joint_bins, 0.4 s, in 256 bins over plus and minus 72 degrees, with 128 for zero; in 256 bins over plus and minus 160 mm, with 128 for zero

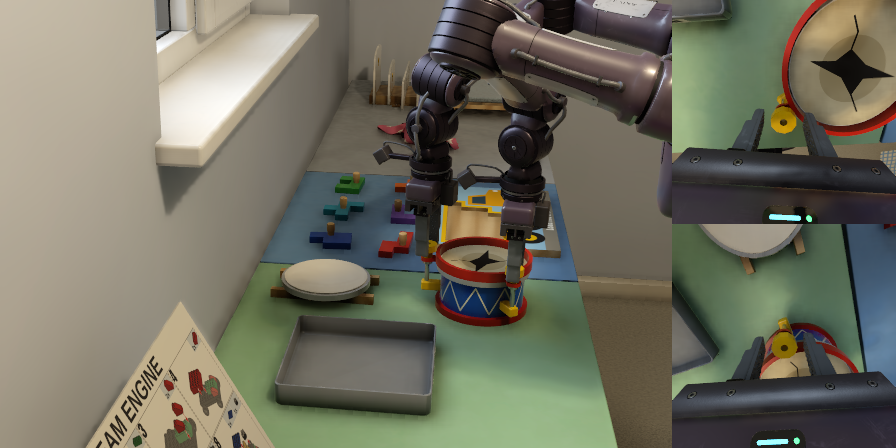R joints 100 14 -113 86 -70 11 162, 499 -44 110, -1 0 -100, -1 -100 0, 46. L joints 106 9 -115 115 -63 5 -159, 340 -3 110, 0 0 -100, 12 -99 0, 46. Torso joints 686. Base. Camera 56 1448 745, 35 -86 -36, -92 -38 1

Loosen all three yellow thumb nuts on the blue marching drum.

128 129 128 129 128 128 128 13 128 128 128 128 128 128 128 15 128 128 128 128
